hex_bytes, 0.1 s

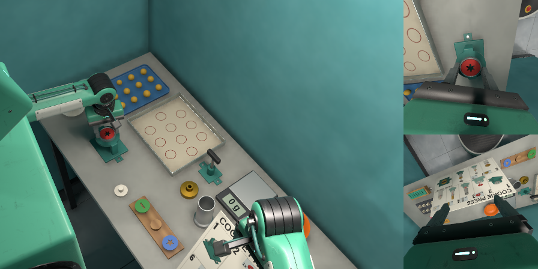R 190 884 332, 0 100 0, -49 0 87, 110. L -199 1195 876, 0 100 0, -93 0 -36, 53. Base. Camera 1281, 8 80 59, 100 -9 0

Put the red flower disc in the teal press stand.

80080080080080080000082E7EB78E7FD8007E37CF800800800
